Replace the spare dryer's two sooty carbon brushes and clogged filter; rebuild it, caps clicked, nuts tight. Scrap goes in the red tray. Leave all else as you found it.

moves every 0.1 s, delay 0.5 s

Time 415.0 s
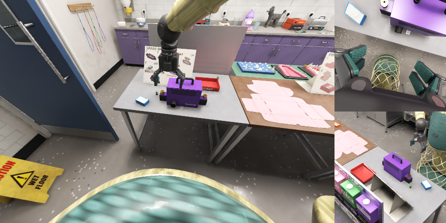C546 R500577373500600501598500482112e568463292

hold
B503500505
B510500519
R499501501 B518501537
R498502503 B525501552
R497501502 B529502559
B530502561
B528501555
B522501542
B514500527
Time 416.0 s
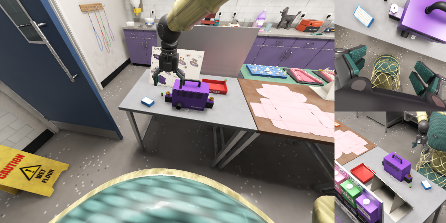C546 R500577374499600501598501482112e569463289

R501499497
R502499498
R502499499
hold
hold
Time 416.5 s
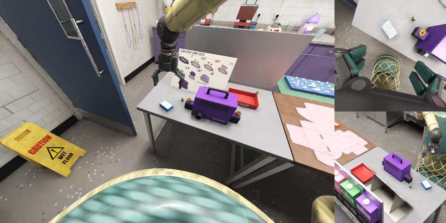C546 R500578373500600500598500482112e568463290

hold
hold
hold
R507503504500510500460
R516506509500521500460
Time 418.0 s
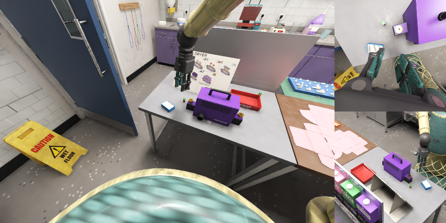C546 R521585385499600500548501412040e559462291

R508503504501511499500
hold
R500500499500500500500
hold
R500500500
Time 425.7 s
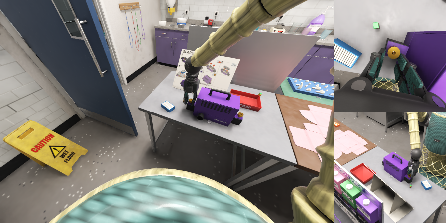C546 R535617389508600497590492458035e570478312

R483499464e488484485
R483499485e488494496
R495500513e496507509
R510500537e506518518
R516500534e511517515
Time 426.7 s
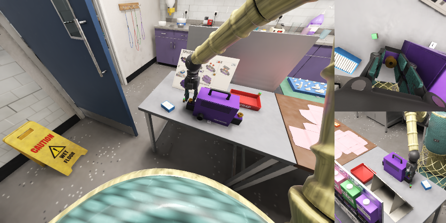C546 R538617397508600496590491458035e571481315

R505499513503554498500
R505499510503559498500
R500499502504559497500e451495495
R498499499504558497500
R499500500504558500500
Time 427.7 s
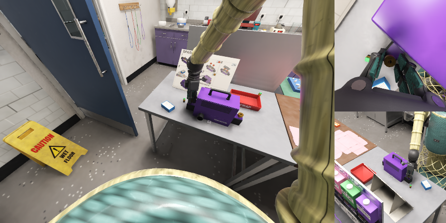C546 R538617393506600497489498401034e547475310

R499500500500499500482
R499500500500496500500
R500501500500489500500
R500501500500470500500
R500501500500451501500
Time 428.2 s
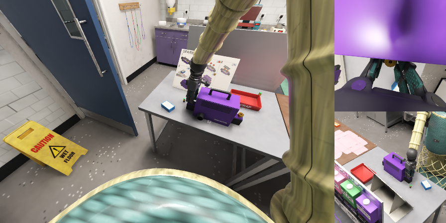C546 R538617393500600500442501418034e538474308

R500501500500442501500e551502506
R500501500500440501500
R500501500499440501500
R500501500499440501500e554512507
R500501500499440501500
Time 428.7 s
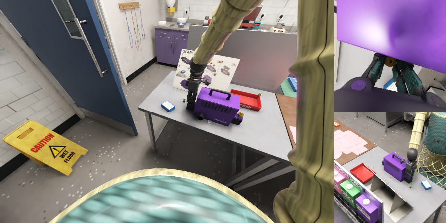C546 R538617393501600500470501405025e543474308

R500501500499440501500
R500500500499440501500e551520507
R499500500499440501500
R500500500499440502500
R499500500499440502500e544527507
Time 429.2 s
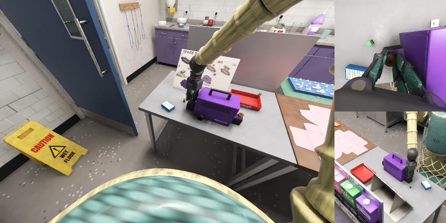C546 R538617393501600501571500430025e568477311

R499500500500440501500
R499500500500440502500e538529506
R499500501499442502500
R499500501499443502500e531528505
R499500501500444501500
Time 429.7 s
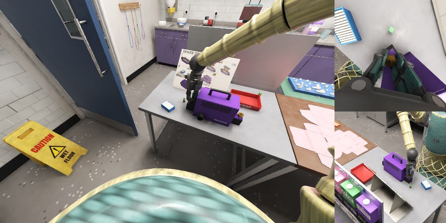C546 R538617393501600500594500533025e592486314

R499500500500444501500e525526504
R499500501500444501500
R499500501499445501500e520525504
R499500501499446501500
R499500501500446501500
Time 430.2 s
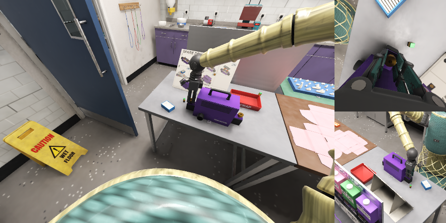C546 R538617393501600500515500599025e610500317

R499500501500446501500e514521503
R499500501500446501500
R499500501500446501500e512520503
R499500501500446501500
R499499501500450501500e510517502
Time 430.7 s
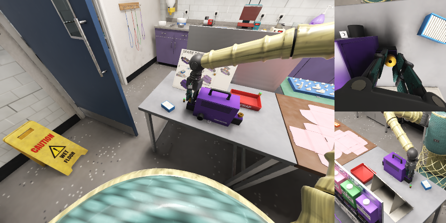C546 R538616393501600500423501564025e620512319

R499496501500469501500
R499494501500489501500
R499495500500498500500
hold
hold
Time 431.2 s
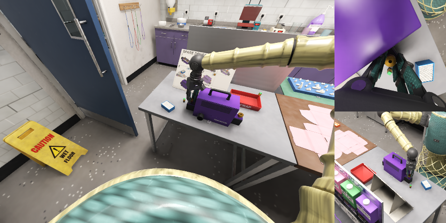C546 R538617393501600500405501470025e626522321

R500500500
R500498500500501500500
R498490499500508500500
R496483495500517500500
R487484485500529500500e492481495
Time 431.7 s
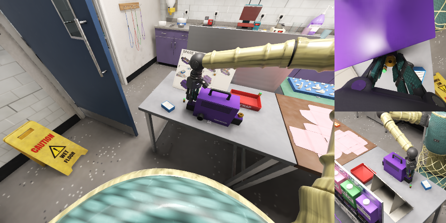C546 R538615393500600500412500452025e628524320

R479491477500539499500e488478496
R476504473500544499500e484479499
R477514474500545500500e482481501
R479523477500545500500e469468500
R483530480500547500500e451454498
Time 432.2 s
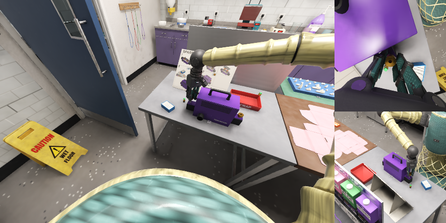C546 R537610392500600500405500469025e627521319

R489532487500538500500e456467502
R496532494500521500500e476493508
R501528499500508500500
R501521500
R498511500
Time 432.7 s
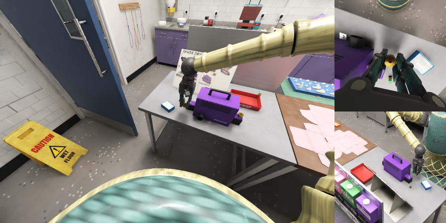C546 R525617379500600500412500548025e616508318

hold
hold
R500500500
hold
hold
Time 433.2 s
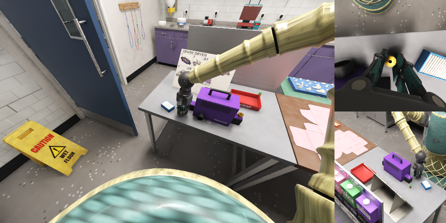C546 R523631376500600500430500571025e603502322

hold
R500500500500500500515
hold
hold
hold
R500499500
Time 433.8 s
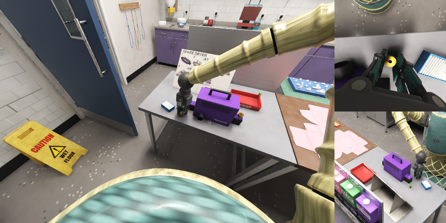C546 R523631376501600500430500571025e603502322

R500491500
R500480500
R500466500
R500454500e511484481
R500448500500502500500
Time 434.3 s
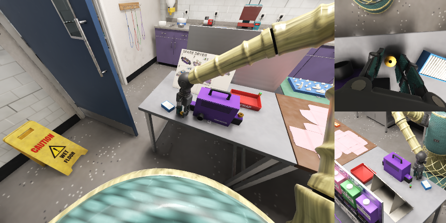C546 R523632376501600500430500571040e603502322

R500447500500505500500
R505449499499521500500
R511453498499540500500e496468469
R520458496500551500500e495466464
R529463494500554499500e496466460
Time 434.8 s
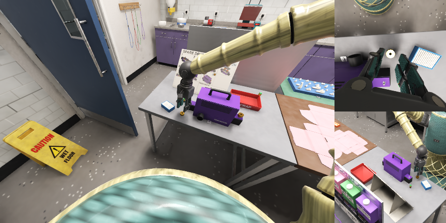C546 R523615376500600500430500571040e606496316

R535468493500554499500
R539473493500554499500
R541478493499554500500
R543481492499554500500e491476463
R545485492500554499500e488478466
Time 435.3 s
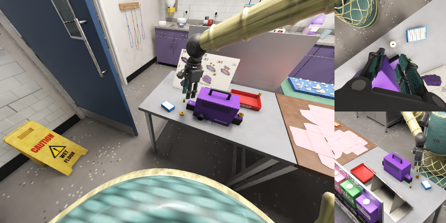C546 R530590375500600500484500599040e606481300

R546488491500554498500
R546491491499554499500
R547494492499554499500
R547497492499554499500e475485483
R547500491500554498500e473488488
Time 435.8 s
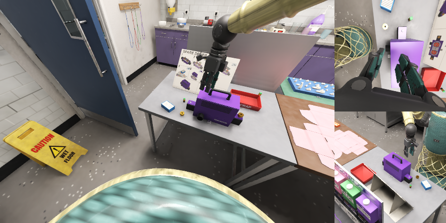C546 R552577371499600500576501566040e603465278

R547504491500553498500e471490494
R546508491499553499500
R544515492499554499500
R542521493499554499500
R534527494500551498500
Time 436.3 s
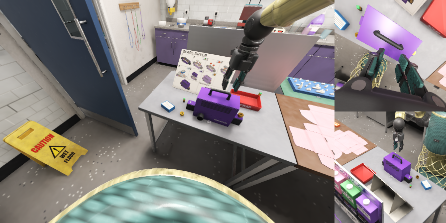C546 R577573367499600500595501470040e593456264

R525533495500547498500e473507531
R514530497499538499500e479508529
R506523499499527499500e484508523
R502513499500515499500e489505513
hold
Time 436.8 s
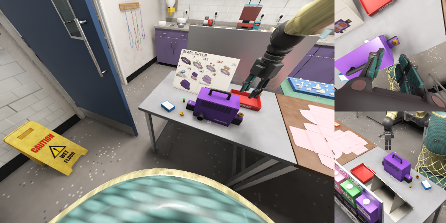C546 R602581362499600500526501403040e578453267

hold
hold
R500511500
R500523500
R500536500
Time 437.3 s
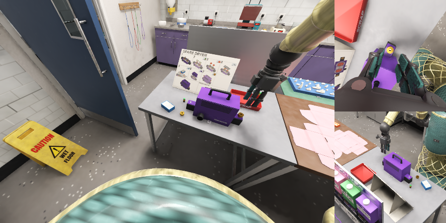C546 R607592361500600500474500404040e568456279

R501542500
R500540500
R500532500
R499523500
R499515500
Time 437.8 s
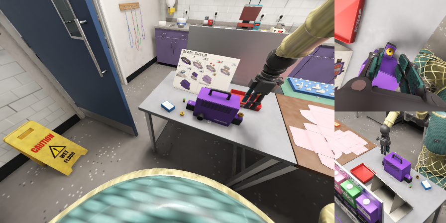C546 R607599361500600500474500403040e569458282

R500507499
R500502499
hold
hold
R499499500500500500476
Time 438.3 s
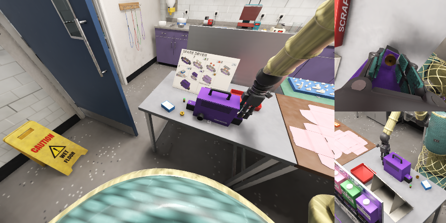C546 R608617361500600500474500403040e574465294

hold
hold
R500500500
R500500500500497500500
R500500500500481500500
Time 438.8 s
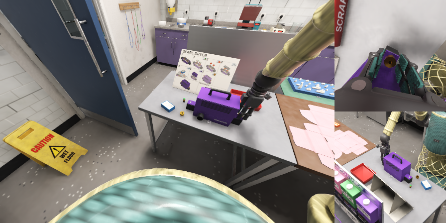C546 R608618361500600500474500403040e574466295

R500500500500463500500e531499488
R500500500500454500500
R500500500500453501500
R500500500500453501500
R500500500500453501500
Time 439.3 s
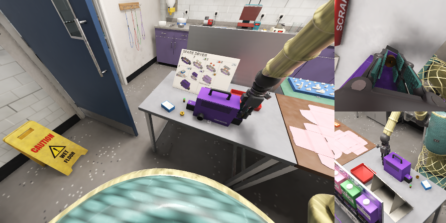C546 R608618361500600500479500402025e575466295

R500500500500453501500e543508484
R500499500500457501500
R500499500500473501500
hold
hold
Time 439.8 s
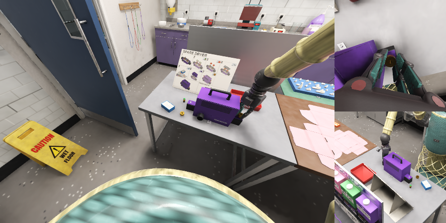C546 R607618361501600500559500419025e592466288

hold
hold
R500499500500500500510
R500499500500500500508
R500500500
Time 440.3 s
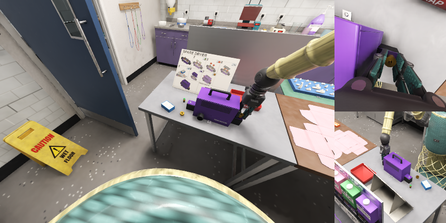C546 R608618361500600500591500459025e606469283

hold
R499500498500501501500
R498499487502500505500
R497499479504500508500
R492499486503500506500
R489500502
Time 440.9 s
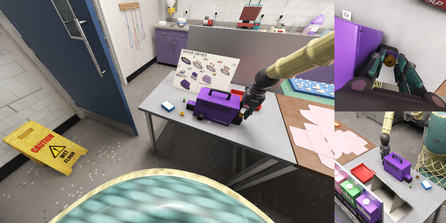C546 R608618361500600500591500459033e606469283

R499499526
R512499540e510516520
R516500530
R513500506
R499499477
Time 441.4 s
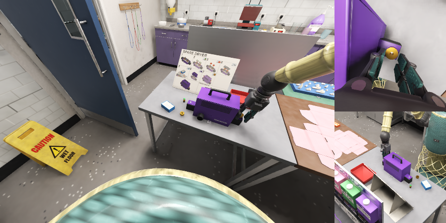C546 R605618356492600504591509459033e613470276

R486498460
R482499471
R486499495500500500500
R500500524
R512500540e510517520
